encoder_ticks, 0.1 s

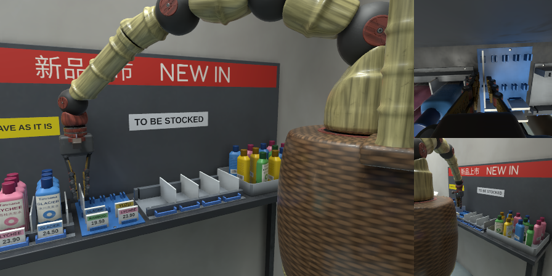R joints -17 62 21 45 0 52 42, 779 227 65, 0 -1 -100, -42 -91 1, 18. Torso joints 417. Base. Camera -35 662 368, 58 -80 -16, -81 -59 0
1856,2753,2292,2557,2044,2635,2523,18,417,0,0,2048

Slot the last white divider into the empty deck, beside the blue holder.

1856,2753,2292,2557,2043,2635,2523,0,417,0,0,2048
